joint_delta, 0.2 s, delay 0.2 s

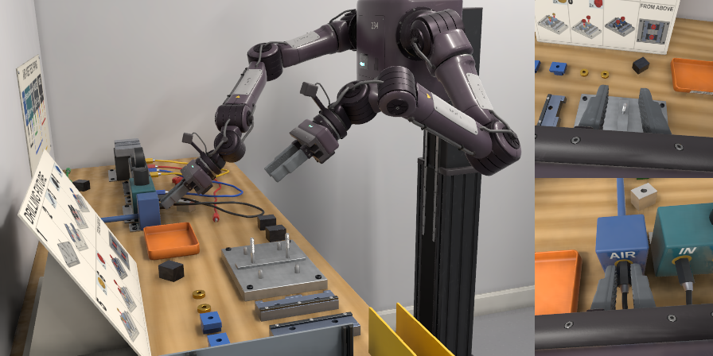R joints 77 1 -110 59 -32 -44 -45, 692 41 908, 80 0 -60, 0 -100 1, 15. L joints -10 38 34 119 -62 -36 -112, 518 420 1060, 82 0 -58, 0 -100 0, 34. Torso joints 788. Base. Camera 825 1514 1358, -25 -93 -26, -96 27 -4

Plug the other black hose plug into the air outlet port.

R506522493554511463515485 L494497508508496502503500 B501500500
